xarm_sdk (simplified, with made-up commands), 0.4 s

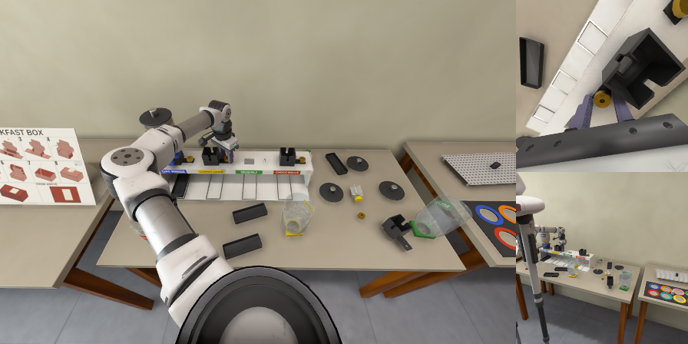R 839 137 150, 1 0 -100, 63 77 1, 35. Base. Head 1 49. Camera 248 1 733, 66 1 -75, 1 -100 0
arm.set_servo_cartesian([839.1, 137.0, 150.0, 179.6, 0.5, 140.7])
arm.set_gripper_position(268)
base.move(0.0, 0.0, 0.0)
head.move(0.5, 48.6)

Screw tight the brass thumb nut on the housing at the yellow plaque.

arm.set_servo_cartesian([838.7, 136.6, 149.7, 179.5, 0.4, 143.8])
arm.set_gripper_position(129)
